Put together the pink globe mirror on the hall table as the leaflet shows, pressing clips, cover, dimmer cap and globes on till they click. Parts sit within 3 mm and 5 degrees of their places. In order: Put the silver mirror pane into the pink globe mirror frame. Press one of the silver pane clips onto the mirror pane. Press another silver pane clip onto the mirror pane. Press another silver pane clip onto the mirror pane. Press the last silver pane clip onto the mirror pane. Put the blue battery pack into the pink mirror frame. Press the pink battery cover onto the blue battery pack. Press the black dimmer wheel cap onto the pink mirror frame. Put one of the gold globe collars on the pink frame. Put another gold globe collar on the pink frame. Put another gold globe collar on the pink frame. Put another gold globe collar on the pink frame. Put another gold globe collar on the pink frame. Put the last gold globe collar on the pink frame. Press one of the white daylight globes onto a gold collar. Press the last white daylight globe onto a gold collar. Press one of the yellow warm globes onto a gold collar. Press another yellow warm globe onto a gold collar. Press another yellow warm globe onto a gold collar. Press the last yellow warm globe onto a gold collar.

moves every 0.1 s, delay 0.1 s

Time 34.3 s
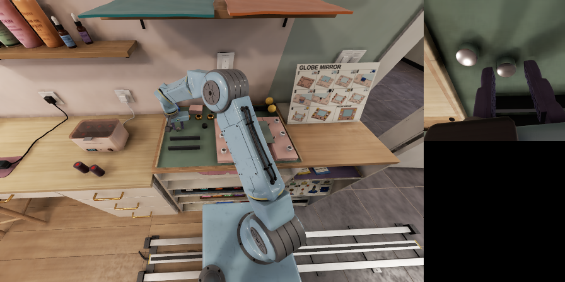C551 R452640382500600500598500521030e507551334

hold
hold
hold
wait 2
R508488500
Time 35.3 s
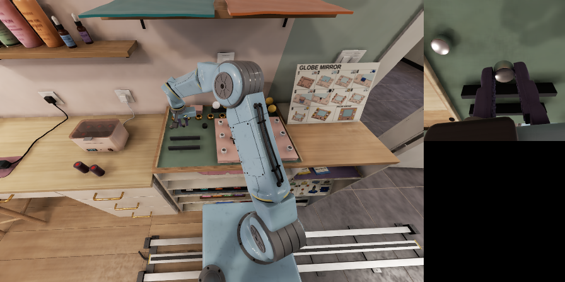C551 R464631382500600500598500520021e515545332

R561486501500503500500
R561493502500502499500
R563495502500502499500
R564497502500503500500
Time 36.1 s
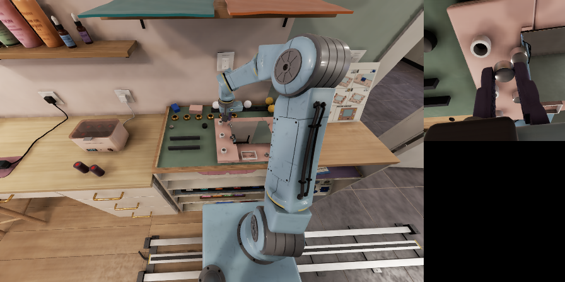C551 R519625384500600501599500511021e544530320

R563501503500503499500
R563502502500503500500
R562503502500502500500e529502497
R563504502500502500500
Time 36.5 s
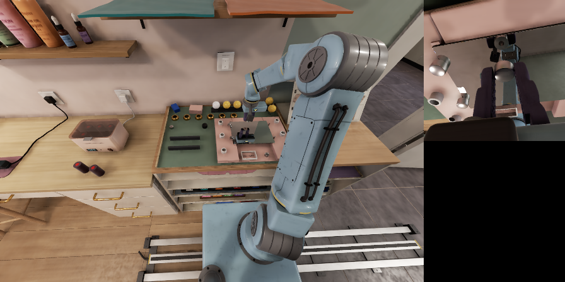C551 R547625385500600500600500507021e555529317

R560504503500502500500
R548504502500502500500
R534504501
R518503500
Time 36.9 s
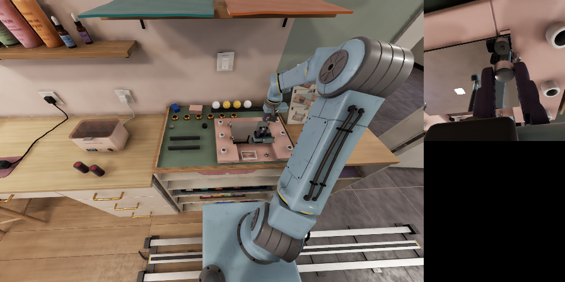C551 R570627385500600500600500504021e566531317

hold
R500500501
hold
R500500500
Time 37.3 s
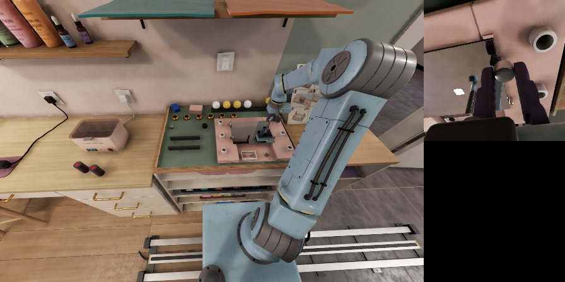C551 R573628386500600500600500504021e568532317

R500502499
R500504499
R500506499
R500506500
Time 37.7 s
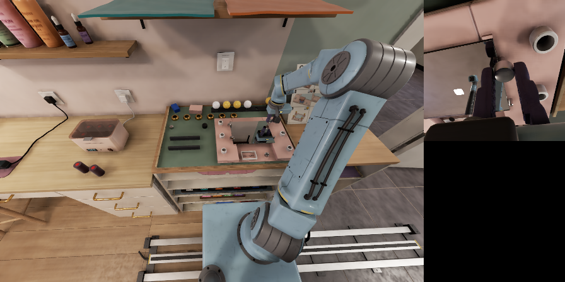C551 R573629385500600500600500504021e568532317

R500506500
R500506500
R500505500
R500507500
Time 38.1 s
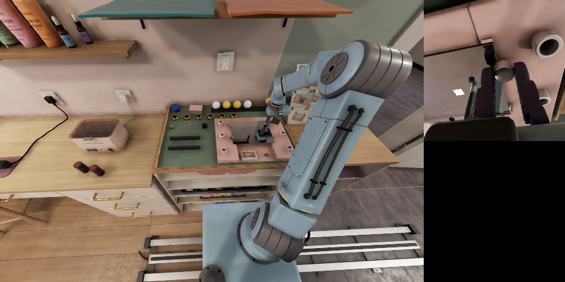C551 R573631385500600500600500504021e569533318

R500509500
R501507500
R501501500
R501500501
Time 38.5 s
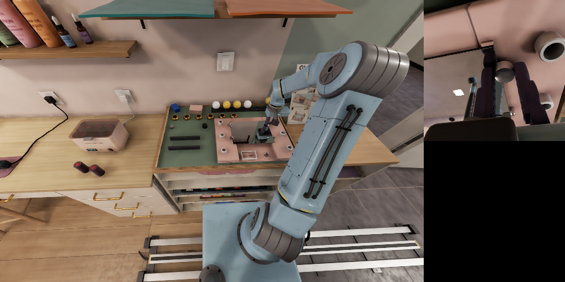C551 R573633385500600500600500505021e569533319

hold
hold
R501499501500500500514
R501499501500500500507
hold
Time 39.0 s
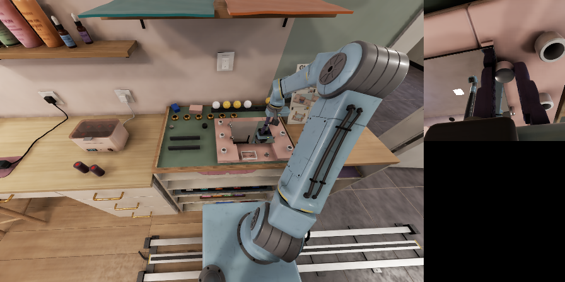C551 R573633385500600500600500505024e569533319

hold
R501499500
R500499500
R497493500
R492482500
R480477500500500500503
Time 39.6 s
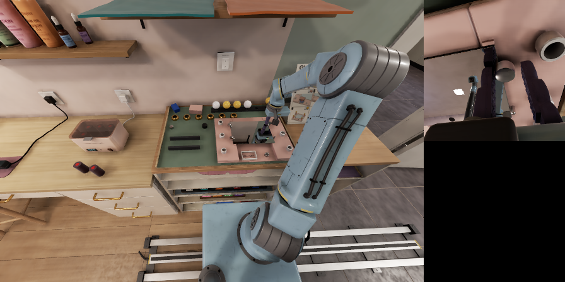C551 R572632385500600500600500504028e568533318

R459484499
R443493499
R437498499
R440499500
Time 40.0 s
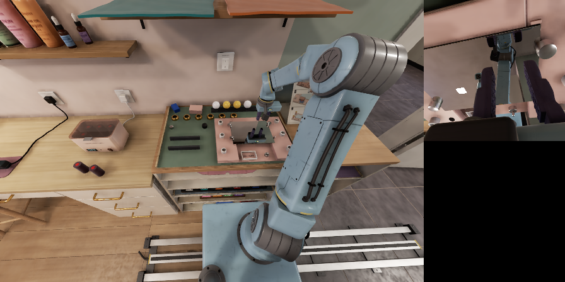C551 R556625385500600500600500504031e560530316

R438499499
R438500499e478502507
R438500499
R440500500
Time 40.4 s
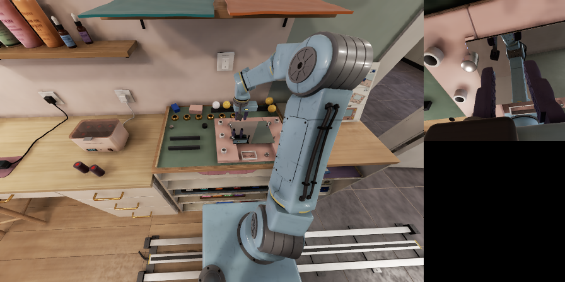C551 R529624385500600500600500504031e549530319

R439500499
R440500499
R438500499
R437501499
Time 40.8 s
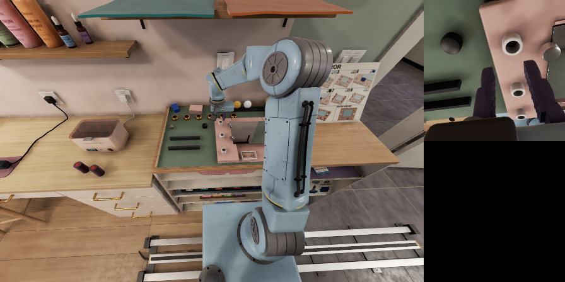C551 R502624385500600500600500504031e537533323

R440502500
R439503500
R440504499
R438506499e464524513
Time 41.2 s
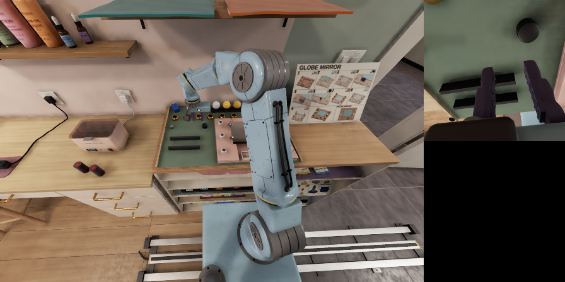C551 R475625385500600500600500504031e522539328

R439508499
R446511500499501500500
R459514500
R476513500500500501500
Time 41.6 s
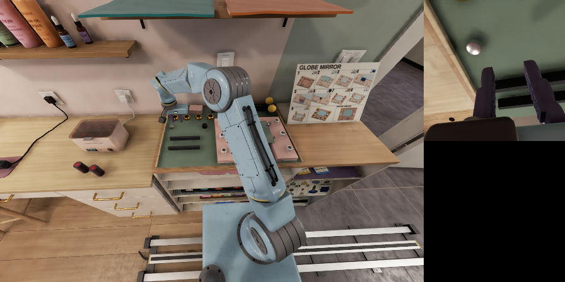C551 R449628384501600500600499504031e506550332

R490507500
hold
hold
R499509504
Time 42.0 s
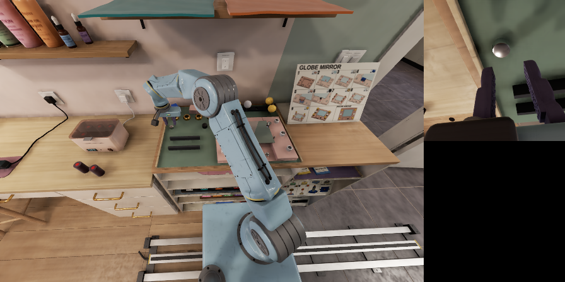C551 R443632384500600500600500504031e501555334

R497517508
R497520507
R499517502501500500469
R502511500
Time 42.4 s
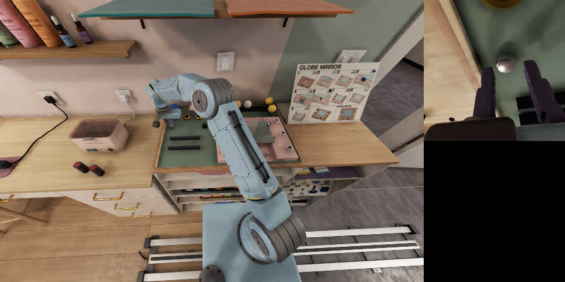C551 R442638386500600500600500504031e500558336

R503504500500500500500
hold
hold
hold
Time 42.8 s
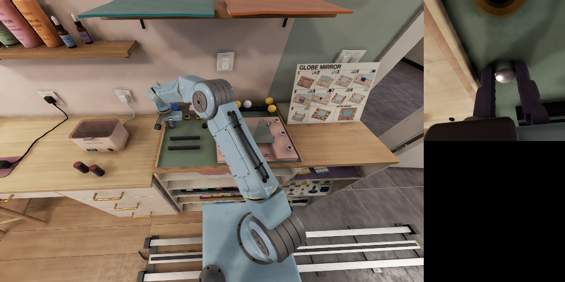C551 R443641387500600500600500504021e500559337

R500500500
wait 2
R508488498
R519477496
R536472494
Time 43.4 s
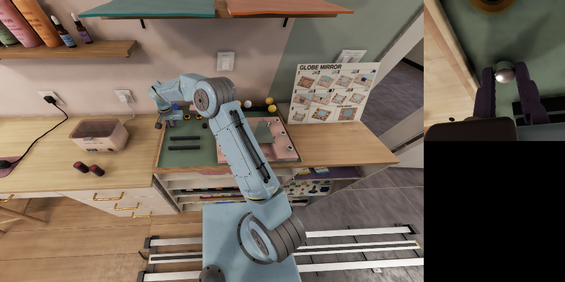C551 R445637386500600500600500504021e501557336

R550475492
R558481490
R560487489e542469483
R561491489e541473483
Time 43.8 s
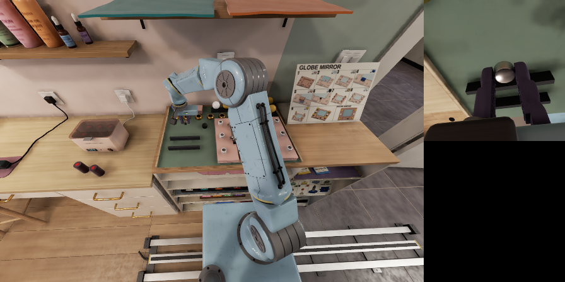C551 R467628382500600500600500504021e516543329

R562494489
R561496489500499499500
R562498489
R563499489
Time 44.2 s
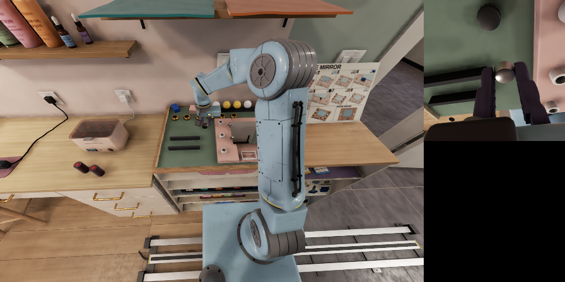C551 R494625377500600500600500505021e532532321

R560500490
R561500489
R562500489
R560501490
